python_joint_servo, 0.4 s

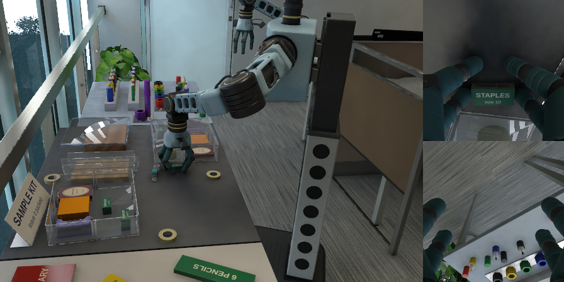R joints 118 107 -89 135 105 -115 -49, 271 -388 1061, 0 0 -100, 17 98 0, 90, tips 19 -53 131, 19 53 131, -19 53 131, -19 -53 131. L joints 50 85 -76 126 -109 71 77, 340 330 815, 0 0 -100, 84 54 0, 20, tips 19 18 131, 19 -18 131, -19 -31 131, -19 30 131. Torso joints 682. Base. Camera -32 1424 1451, 21 -88 -42, -97 -25 4
right.servo_j([2.055, 1.864, -1.550, 2.356, 1.832, -2.011, -0.847])
right.gripper.move(0.090)
right.move_thumb(0.019, -0.053, 0.131)
right.move_index(0.019, 0.053, 0.131)
right.move_middle(-0.019, 0.053, 0.131)
right.move_ring(-0.019, -0.053, 0.131)
left.servo_j([0.866, 1.484, -1.323, 2.199, -1.901, 1.244, 1.338])
left.gripper.move(0.020)
left.move_thumb(0.019, 0.018, 0.131)
left.move_index(0.019, -0.018, 0.131)
left.move_middle(-0.019, -0.031, 0.131)
left.move_ring(-0.019, 0.030, 0.131)
torso.move(0.682)
base.move(0.000, 0.000, 0.000)

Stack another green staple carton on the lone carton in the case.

right.move_ring(-0.019, -0.054, 0.131)
left.gripper.move(0.004)
left.move_thumb(0.019, 0.010, 0.131)
left.move_index(0.019, -0.009, 0.131)
base.move(0.000, 0.000, 0.001)
